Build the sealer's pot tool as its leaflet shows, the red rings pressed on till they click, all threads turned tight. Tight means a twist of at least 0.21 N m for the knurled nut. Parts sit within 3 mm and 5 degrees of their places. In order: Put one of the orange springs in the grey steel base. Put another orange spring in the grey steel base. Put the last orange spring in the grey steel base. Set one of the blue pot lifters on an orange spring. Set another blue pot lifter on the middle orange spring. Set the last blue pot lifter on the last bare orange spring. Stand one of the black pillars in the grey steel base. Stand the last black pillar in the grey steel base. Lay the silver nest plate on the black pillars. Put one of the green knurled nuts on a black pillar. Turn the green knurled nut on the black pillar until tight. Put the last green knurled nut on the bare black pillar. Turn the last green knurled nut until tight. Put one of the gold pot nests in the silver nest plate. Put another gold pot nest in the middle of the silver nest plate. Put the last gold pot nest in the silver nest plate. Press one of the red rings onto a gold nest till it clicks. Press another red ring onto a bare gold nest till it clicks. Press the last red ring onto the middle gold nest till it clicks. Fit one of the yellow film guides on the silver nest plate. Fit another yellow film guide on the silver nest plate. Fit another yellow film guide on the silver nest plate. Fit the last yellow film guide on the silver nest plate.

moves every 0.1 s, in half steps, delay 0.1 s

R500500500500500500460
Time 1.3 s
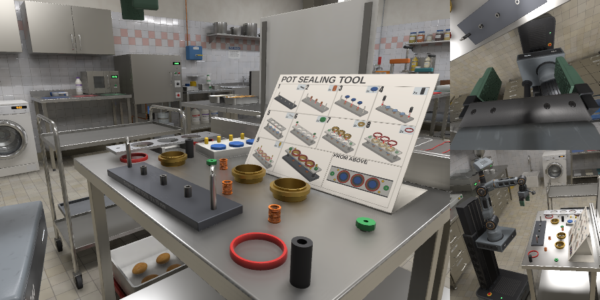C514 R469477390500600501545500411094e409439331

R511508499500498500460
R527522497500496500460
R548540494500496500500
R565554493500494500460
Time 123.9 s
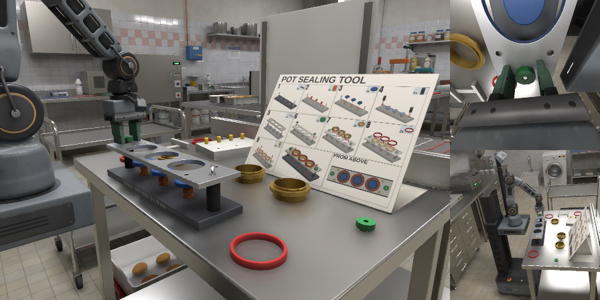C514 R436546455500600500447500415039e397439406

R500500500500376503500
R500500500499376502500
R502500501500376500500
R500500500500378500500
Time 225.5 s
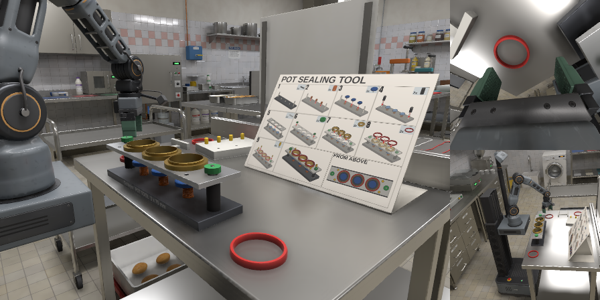C514 R429550489500600499513499401094e406445430

R485564535502492501500
R494548516
R498528506
R497514503
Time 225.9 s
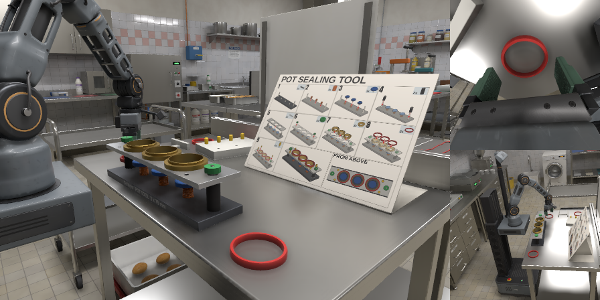C514 R427561494500600499517499401094e408450439

hold
R501502498
hold
hold
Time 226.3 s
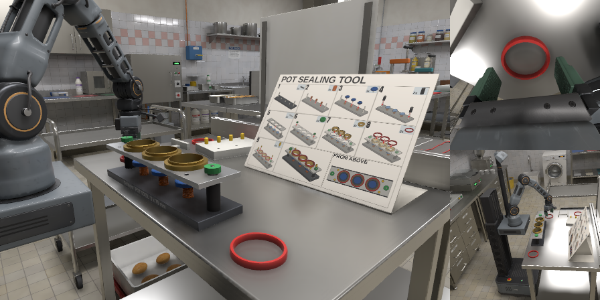C514 R427561494500600500517500401094e408450440

R500508500
R500516497
R500524497
R500528500
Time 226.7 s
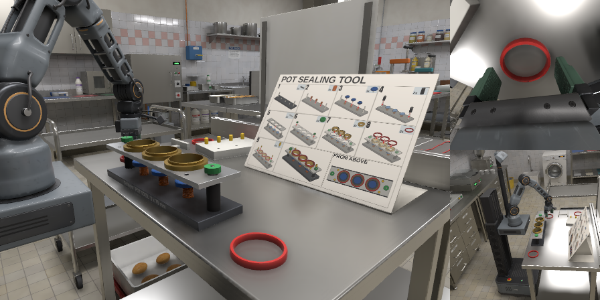C514 R427564494500600500516500401094e409451441

R500526500
R500520500
R500510500
hold
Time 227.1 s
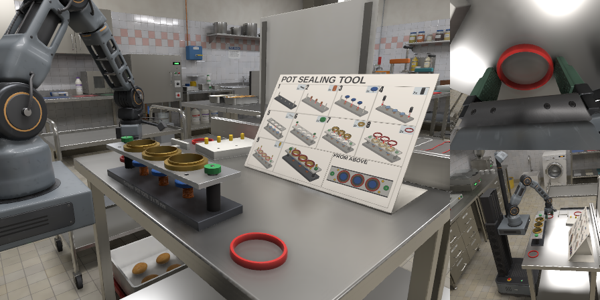C514 R427569494500600500516500401094e410453444

hold
R500500500500500500484
hold
hold
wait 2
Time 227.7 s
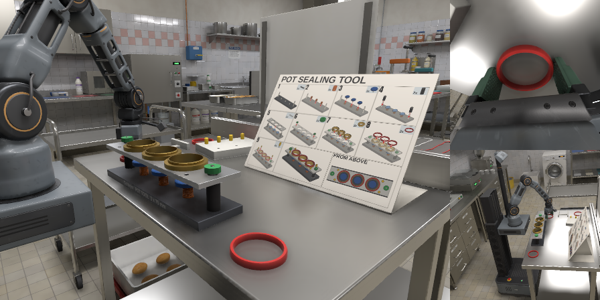C514 R427569494500600500516500401088e410453444

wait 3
R501490498
R500478497
R502462494
R506446487
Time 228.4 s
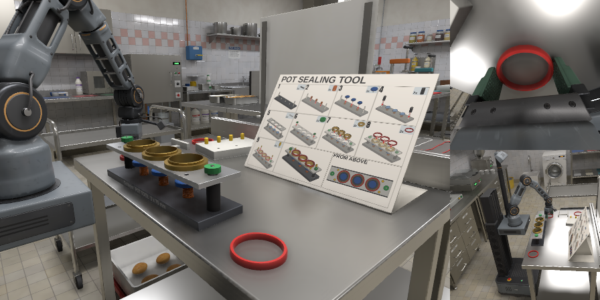C514 R427567494500600500516500401088e409452443

R512430471
R517420459
R521420452
R523424446
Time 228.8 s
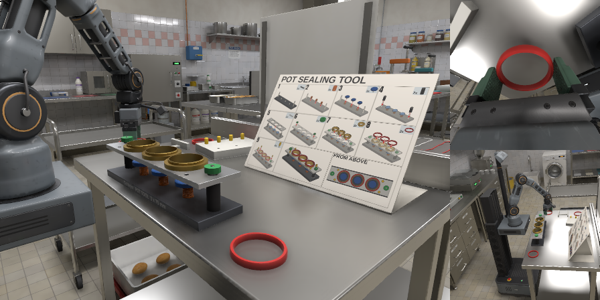C514 R430551487500600500517500401088e405444427

R528440431
R534456421
R538476414
R539490409
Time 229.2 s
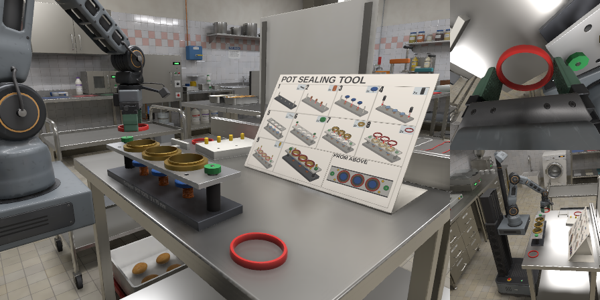C514 R436539473500600500517500401088e401440412

R540498405
R540500405
R539504409
R535506417
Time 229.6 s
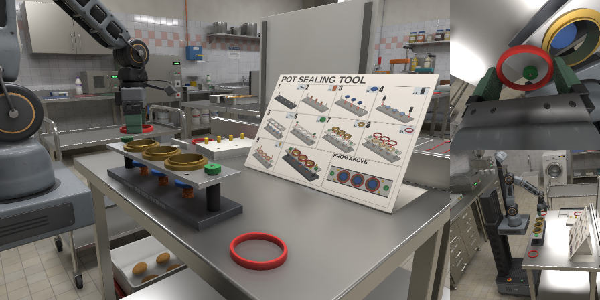C514 R445538453500600500517500401088e396439404

R528508434
R521508452
R512506474
R506502487
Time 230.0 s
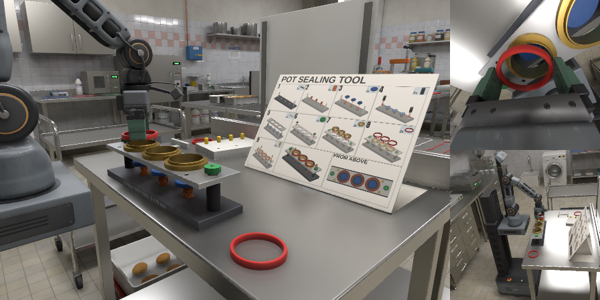C514 R450540441500600500517500401088e394439403

hold
hold
hold
R502502501
R502504501
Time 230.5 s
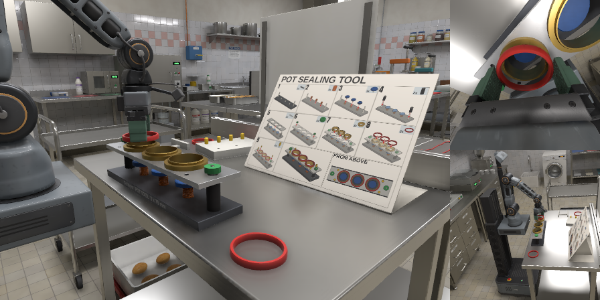C514 R451540440500600499517499401088e394439403

R502508501
R500510500
R500510500
R501510498
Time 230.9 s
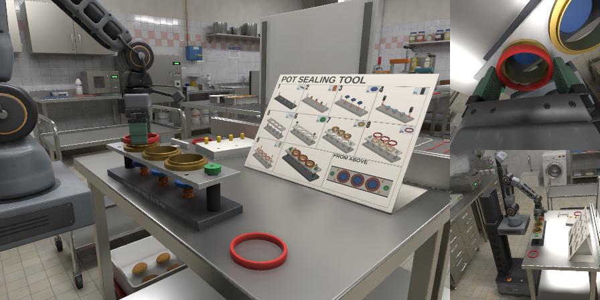C514 R451542440500600499517499401088e396439403

R501510498
R500508500
hold
hold
